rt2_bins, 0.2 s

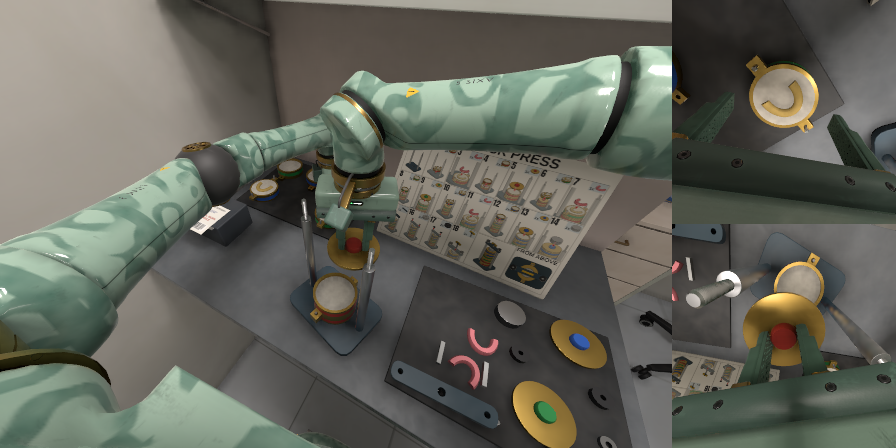R 399 111 211, 0 -1 -100, -31 95 -1, 29. L 626 256 80, 0 1 -100, -83 -56 0, 108. Base. Camera 133 32 537, 64 27 -72, 39 -92 0

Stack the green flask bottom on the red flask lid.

0 113 141 122 128 127 132 255 128 128 128 128 128 128 5 128 128 128
